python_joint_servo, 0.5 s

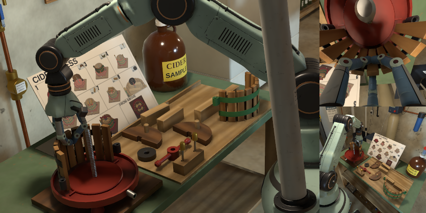R joints -28 42 70 -2 62 -26, 524 299 149, -3 3 -100, 57 82 1, 6, tips 0 -10 143, 6 -1 140, -14 8 144. Torso joints 270. Base. Camera -475 1050 865, 58 -67 -46, -78 -62 -8
arm.servo_j([-0.494, 0.727, 1.217, -0.030, 1.079, -0.462])
arm.gripper.move(0.006)
arm.move_thumb(0.000, -0.010, 0.143)
arm.move_index(0.006, -0.001, 0.140)
arm.move_middle(-0.014, 0.008, 0.144)
torso.move(0.270)
base.move(0.000, 0.000, 0.000)

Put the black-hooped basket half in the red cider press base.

arm.servo_j([-0.496, 0.724, 1.246, -0.029, 1.052, -0.459])
arm.move_thumb(0.001, 0.005, 0.133)
arm.move_index(-0.013, -0.001, 0.129)
arm.move_middle(0.008, -0.013, 0.125)
